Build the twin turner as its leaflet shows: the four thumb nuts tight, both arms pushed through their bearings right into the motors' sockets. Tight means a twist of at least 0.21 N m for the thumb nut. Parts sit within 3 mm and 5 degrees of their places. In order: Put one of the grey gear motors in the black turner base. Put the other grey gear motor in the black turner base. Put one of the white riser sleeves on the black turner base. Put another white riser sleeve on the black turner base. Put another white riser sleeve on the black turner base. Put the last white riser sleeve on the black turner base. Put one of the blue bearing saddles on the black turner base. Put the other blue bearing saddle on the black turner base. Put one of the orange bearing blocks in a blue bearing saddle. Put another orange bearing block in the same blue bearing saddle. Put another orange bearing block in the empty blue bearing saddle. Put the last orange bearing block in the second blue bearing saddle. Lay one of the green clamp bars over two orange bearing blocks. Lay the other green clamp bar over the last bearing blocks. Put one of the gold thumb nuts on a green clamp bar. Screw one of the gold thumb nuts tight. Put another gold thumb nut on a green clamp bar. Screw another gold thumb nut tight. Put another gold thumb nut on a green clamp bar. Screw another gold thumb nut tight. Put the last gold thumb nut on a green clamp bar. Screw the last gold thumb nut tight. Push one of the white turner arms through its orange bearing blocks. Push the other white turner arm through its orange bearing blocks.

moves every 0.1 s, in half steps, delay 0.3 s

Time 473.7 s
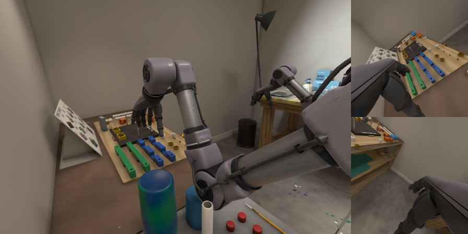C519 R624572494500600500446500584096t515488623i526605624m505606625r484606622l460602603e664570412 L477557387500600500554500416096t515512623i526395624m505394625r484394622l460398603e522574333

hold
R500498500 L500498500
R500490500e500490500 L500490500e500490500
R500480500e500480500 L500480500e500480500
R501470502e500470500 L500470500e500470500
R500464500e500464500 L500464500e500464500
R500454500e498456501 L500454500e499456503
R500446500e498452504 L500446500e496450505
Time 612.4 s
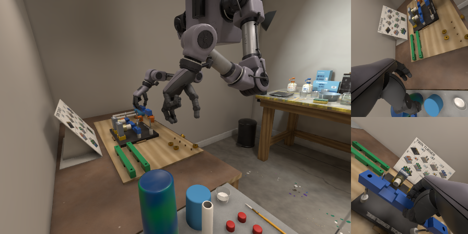C519 R440572515500600500416500446018t514530624i522563625m505563625r488542556l472540551e533531562 L505543372517592466587470461065t515493625i524414625m505413625r489460566l473463560e574526417

R500506500
hold
hold
hold
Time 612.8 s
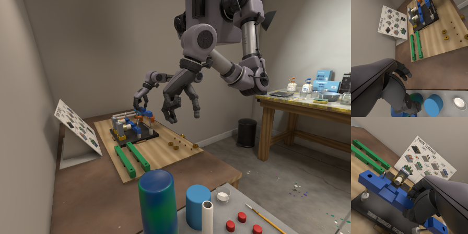C519 R440574515500600500416500446018t514530624i522563625m505563625r488542556l472540551e533531562 L505543372517592466587470461065t515493625i524414625m505413625r489460566l473463560e574526417

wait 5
R499504498499502503500
R499510498498502504500
R500512500
R498508501
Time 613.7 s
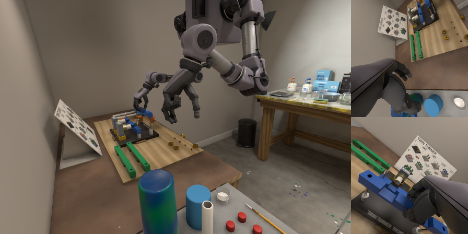C519 R440575515500600500416500446018t514530624i522563625m505563625r488542556l472540551e533531562 L505543372517592466587470461065t515493625i524414625m505413625r489460566l473463560e574526417

R497504499
R498502497
R501500497
R503500498
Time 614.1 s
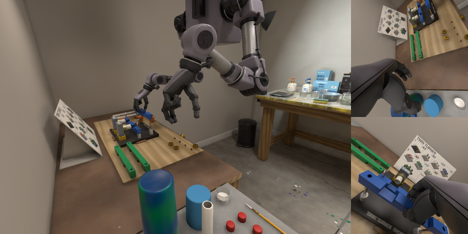C519 R440577515498600499416498446018t514530624i522563625m505563625r488542556l472540551e534530562 L505543372517592466587470461065t515493625i524414625m505413625r489460566l473463560e574526417

R503502501
hold
R501504502
R498506501
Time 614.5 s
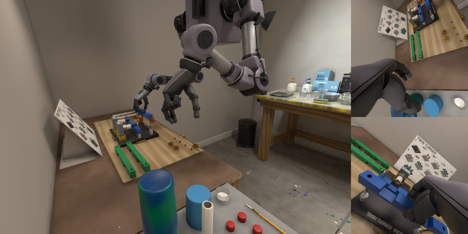C519 R440578515498600499416498447018t514530624i522563625m505563625r488542556l472540551e534531561 L505543372517592466587470461065t515493625i524414625m505413625r489460566l473463560e574526417

hold
hold
hold
hold
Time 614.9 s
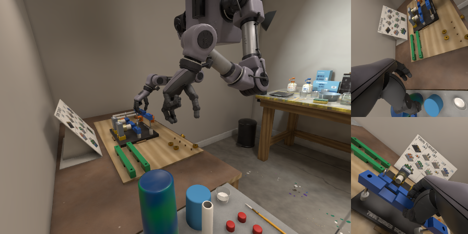C519 R440579515498600499416498446018t514530624i522563625m505563625r488542556l472540551e534530562 L505543372517592466587470461065t515493625i524414625m505413625r489460566l473463560e574526417

hold
R500506500501500502500
R500512500
R500512500
R498508501
R499504498
R501502497
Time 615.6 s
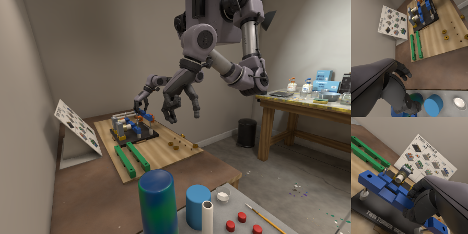C519 R440580515498600500416498447018t514530624i522563625m505563625r488542556l472540551e535530561 L505543372517592466587470461065t515493625i524414625m505413625r489460566l473463560e574526417

R501502497
R502502499
hold
R501502502
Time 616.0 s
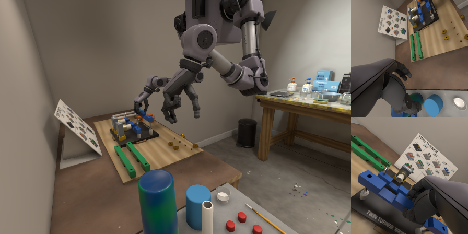C519 R440581515498600500416498447018t514530624i522563625m505563625r488542556l472540551e534531561 L505543372517592466587470461065t515493625i524414625m505413625r489460566l473463560e574526417

hold
R500504500
hold
hold
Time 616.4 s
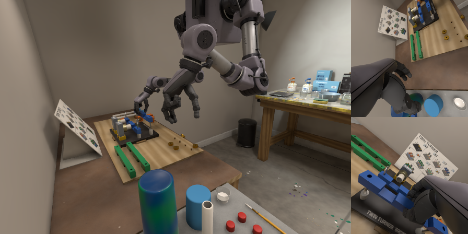C519 R440582515498600500416498447018t514530624i522563625m505563625r488542556l472540551e535530561 L505543372517592466587470461065t515493625i524414625m505413625r489460566l473463560e574526417

hold
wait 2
R500522500
R500544500
R500552500
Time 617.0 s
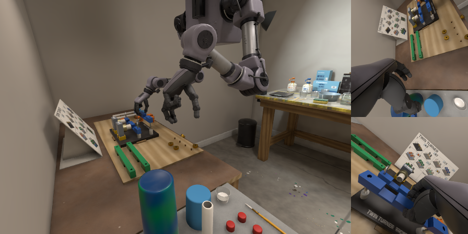C519 R440582515498600500416498446018t514530624i522563625m505563625r488542556l472540551e535531561 L505543372517592466587470461065t515493625i524414625m505413625r489460566l473463560e574526417

R500548500
R500536500
R500526500t503523492i499488496m500489495r500501500
Rt501508498i500496499m500496499
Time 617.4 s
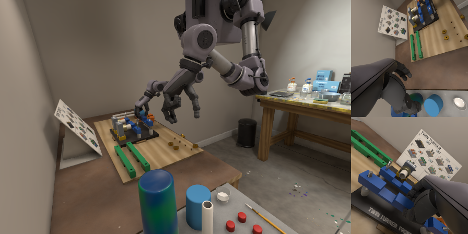C519 R440590515498600500416498446018t514530624i522563625m505563625r488542556l472540551e534531561 L505543372517592466587470461065t515493625i524414625m505413625r489460566l473463560e574526417

Rt500499500i500501500m500501500r500499500
R501500502r500499500
Ri500501500m500501500
Rt500500499i500501500m500501500
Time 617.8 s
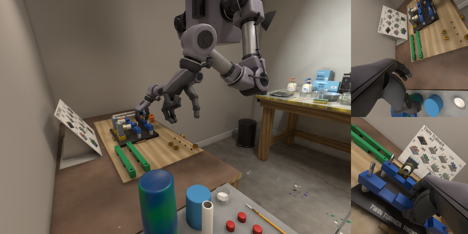C519 R440595515498600500416498446019t514529624i522563625m505563625r488543556l472540551e533531560 L505543372517592466587470461065t515493625i524414625m505413625r489460566l473463560e574526417

Rt500498500i500503500m500503500
Rt500495500i500505500m500505500r500499503l500499502
Rt501496501r500499505l500499504
R500482500m500502500r500499505l500499504
R500454500r500499506l500499505
